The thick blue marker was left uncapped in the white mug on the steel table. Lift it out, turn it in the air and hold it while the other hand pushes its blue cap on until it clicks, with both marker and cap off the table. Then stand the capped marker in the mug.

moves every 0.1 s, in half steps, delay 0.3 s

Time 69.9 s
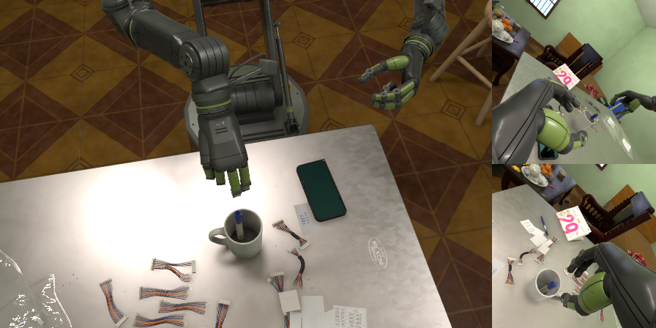C560 R487679346500600493523493403034t515522625i524571625m507571625r490540566l478539559e435653430 L557681397406513468468502595040t515481624i523426625m506425626r490460566l479460559e611697507

done
